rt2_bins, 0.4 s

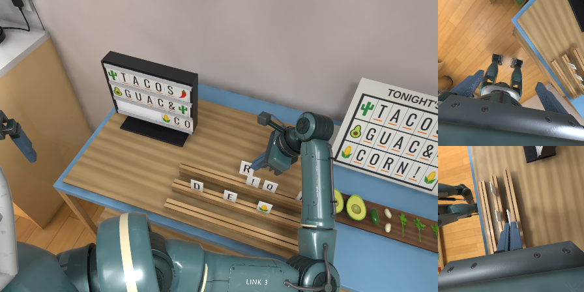R 268 -536 192, 25 37 -89, 82 -57 -1, 1. L 289 -7 379, 0 0 -100, 0 -100 0, 110. Base. Camera -98 -272 832, 56 -23 -80, -30 -95 7

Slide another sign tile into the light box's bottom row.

0 204 135 126 127 127 128 254 128 128 128 128 128 128 0 128 128 128
